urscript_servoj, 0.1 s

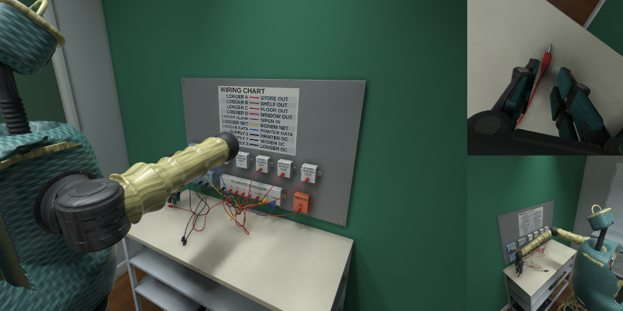R joints 92 1 66 79 -80 -61 -30, 724 249 53, -3 12 -99, 97 25 0, 28. Torso joints 716. Camera -180 -747 766, 79 52 -34, 54 -84 -2
servoj([1.6036, 0.0225, 1.1558, 1.3860, -1.3902, -1.0658, -0.5234])
rq_move(191)
set_torso([0.716])

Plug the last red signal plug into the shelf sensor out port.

servoj([1.6021, 0.0232, 1.1526, 1.3883, -1.3926, -1.0615, -0.5207])
